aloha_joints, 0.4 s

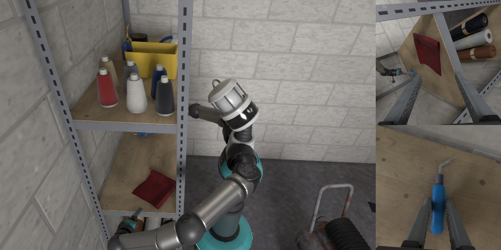R joints 60 52 -69 30 -74 49 -48, 537 -504 26, 51 9 -86, 21 -98 2, 26. L joints 94 50 -129 63 -11 72 142, 445 205 129, -8 -81 -59, 28 55 -79, 64. Torso joints 117. Camera 246 770 1079, 0 -80 -61, -100 -3 4
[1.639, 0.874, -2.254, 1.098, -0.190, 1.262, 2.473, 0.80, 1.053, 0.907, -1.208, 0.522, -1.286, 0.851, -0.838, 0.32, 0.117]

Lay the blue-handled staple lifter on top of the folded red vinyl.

[1.639, 0.875, -2.254, 1.099, -0.190, 1.261, 2.473, 0.80, 1.112, 1.138, -1.301, 1.036, -1.453, 0.836, -0.447, 0.00, 0.117]
